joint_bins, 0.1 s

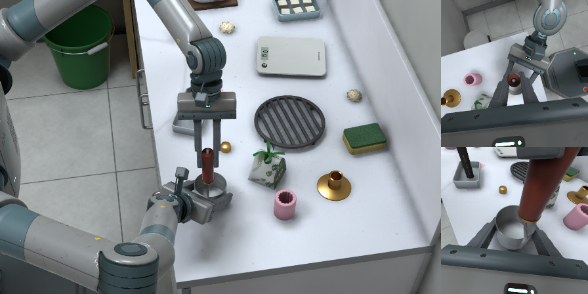R joints -66 138 42 129 4 -25 99, 599 -87 25, 52 62 -58, 77 -64 0, 79. L joints 124 7 -114 86 -42 59 146, 583 -123 187, -4 -35 -94, -99 12 0, 26. Torso joints 548. Camera 438 -1201 1495, 10 65 -76, 99 -15 1

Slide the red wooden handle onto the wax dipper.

128 128 128 128 128 128 128 138 128 128 128 128 128 128 128 0 128
